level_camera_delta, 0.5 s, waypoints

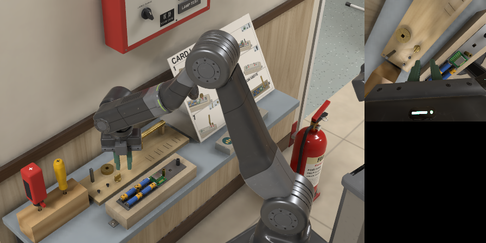R -163 1108 1167, 1 100 0, 100 -1 5, 22. Base. Camera 1204, 0 63 78, 100 -1 0

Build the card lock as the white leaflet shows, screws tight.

R420502509500429501500 B500500500
